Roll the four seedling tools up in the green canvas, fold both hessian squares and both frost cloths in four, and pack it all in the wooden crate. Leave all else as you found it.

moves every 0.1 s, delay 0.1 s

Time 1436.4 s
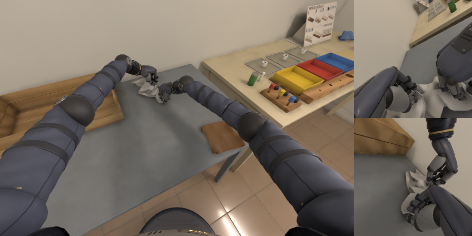C550 R483630398484598515430478568008t515536624i521559625m504560625r488560622l472561610e559583316 L468618419511599513439517422000t515456622i522445625m504445624r487449622l472447610e431569319 E500550

R497500502500500500500t500488499i500506500m500505500r500506500l500506500
R497501503495500495500t500489500r500505500
R497503503490500490500i500500501m500499500r500501500l500501500
R498503501489500489500t499496501m500499500e469476507
R499503500492500491500t499499501i500497500m500496500r500496500l500496500
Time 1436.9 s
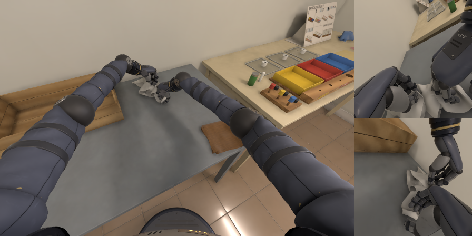C550 R481630399492599507429490569025t515525623i521566626m504565625r488566621l472568610e553579317 L468618419511599513439517422000t515456622i522445625m504445624r487449622l472447610e431569319 E500550

R502502499496500495500t500502501i500496499e488487504
R503501498t500508501i500494500m500496501r500495500l500494500
R504501498t500511500m500496500r500496500
R503501498500500501500t500505500i500495500m500496500r500495500l500495500
R502501498501500502500t500505500i500496500m500496501e511501501
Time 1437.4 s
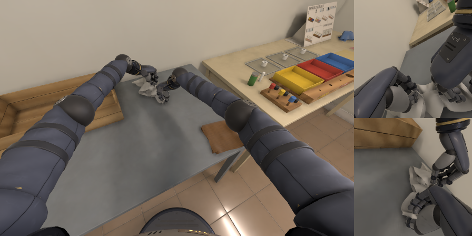C550 R482630398499600502428498569011t515532624i521559626m504559625r488559622l472561610e548573319 L468618419511599513439517422000t515456622i522445625m504445624r487449622l472447610e431569319 E500550

R502501498t500504500i500494500m500496501r500495500l500494500
R502501498501500501500t500505500i500494500m500495500r500495500l500494500
R501501499501500501500t500506500i500493499m500494500r500495500l501494499
Rt500506500i500493499m500494500r500495500l501494499
Rt500507499m500494499r500495500
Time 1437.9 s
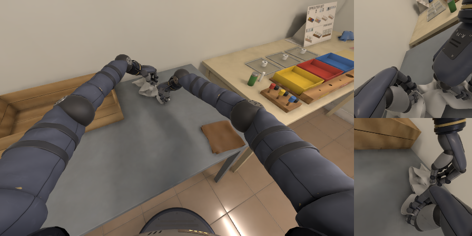C550 R483630398497600504428495569001t515536625i521552626m504553626r488552622l472552609e552573319 L468618419511599513439517422000t515456622i522445625m504445624r487449622l472447610e431569319 E500550

Ri499497499m500497499r500496500
Rt501516496i499494498m501496498
Rt502522492i499491496m501494497
Rt503524491i499489496
Rm500493497
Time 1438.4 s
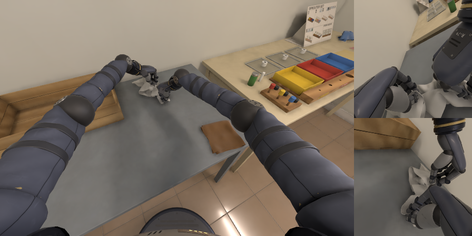C550 R483630398497600504428495569000t515539625i522551626m504551626r488547622l473549609e552573319 L468618419511599513439517422000t515456622i522445625m504445624r487449622l472447610e431569319 E500550

hold
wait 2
R502498499501500501500t502522492 L498495498501500499500
R505493497502500502500 L496489496502499499500
R507486495502501503500 L493484492502499499500
R509480493503502503500i498488495 L492480487502499498500
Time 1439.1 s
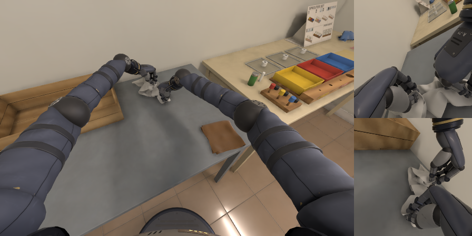C550 R485628397495600505428493570000t515539625i522551626m503550626r488547622l473549609e559573319 L467615418511598515440519422000t515456622i522445625m504445624r487449622l472447610e423570316 E500550

R511476492503502504500 L491478484503498497500
R513475491503502504500 L491476482503497497500e463495486
R515473490503503503500 L489475480503497498500
R516471488504504503500 L488473476503497498500
R518469485504505504500e535490494 L488472471503496497500
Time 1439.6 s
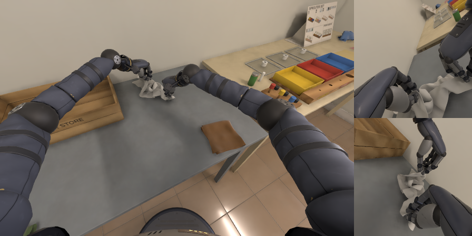C550 R491616393490599511432485572000t515539625i523551626m503550626r488547622l473549609e573571318 L462603410514597521444526421000t515456622i522445625m504445624r487449622l472447610e406568310 E500550

R520467483503506503500 L488472467503495497500
R521466482503507503500 L488471465503495497500
R521465481504507503500 L489471464503494498500
R521465481504507503500 L490471465503494498500
R520465480504507503500 L492472467503495498500
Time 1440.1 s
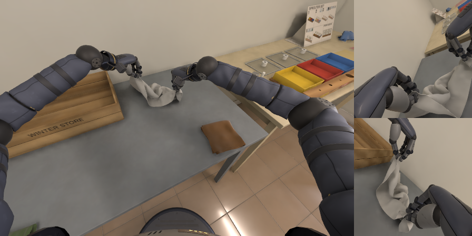C550 R503595383485596522444473578000t515539625i523551626m503550626r488547622l473549609e594565312 L455586390516594530455534418000t515456622i522445625m504445624r487449622l472447610e384563294 E500550

R519465480504506503500 L494473469503496498500
R517466480504506503500e521487490 L496473471503496498500
R517467480504506503500 L497473473503496498500
R517467480504505502500 L498474474502496499500e489489486
R516467479504505502500 L499475474502496499500e491488488
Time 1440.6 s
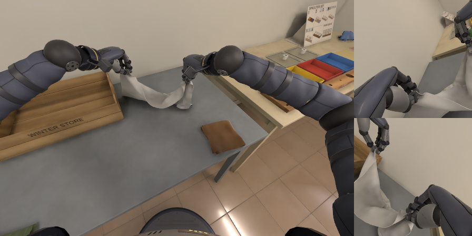C550 R512578374483593531455464582000t515539625i523551626m503550626r488547622l473549609e604561307 L452572376517591537463541417000t515456622i522445625m504445624r487449622l472447610e377560285 E500550

R516467479505505502500 L501475474503496499500e493490490
R515469480505505502500 L501477477503497499500e495491492
R512472482504505502500 L501480480502497499500
R509479486503504501500 L502485485501498499500
R507486490502502501500 L502490490501499500500
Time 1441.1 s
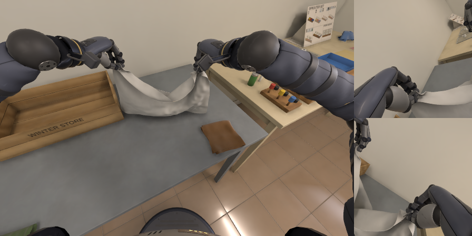C550 R520560363482589542465455582000t515539625i523551626m503550626r488547622l473549609e612555302 L452559363516589543470546416000t515456622i522445625m504445624r487449622l472447610e373555279 E500550

R503493495 L501495495
hold
hold
hold
hold
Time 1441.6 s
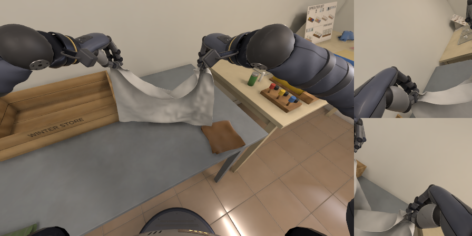C550 R522556360482588543467453582000t515539625i523551626m503550626r488547622l473549609e613553301 L452556360515588544471547417000t515456622i522445625m504445624r487449622l472447610e373554279 E500550

hold
hold
R500497500 L500498500
R500492500e500491500 L500493500e500493500
R500486500e500485500 L500486500e500486500
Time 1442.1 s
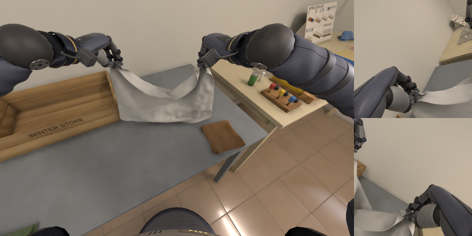C550 R522556360482588543467453582000t515539625i523551626m503550626r488547622l473549609e613552301 L452556360515588544471547417000t515456622i522445625m504445624r487449622l472447610e373553279 E500550

R501481499e500481500 L500480499e500481500
R501478499e499481501 L500477499e501481501
R500477500e499479501 L500476500e501480501
R499477500e499477501 L500478500e500479500
R500479500e500478500 L500479500e500479500
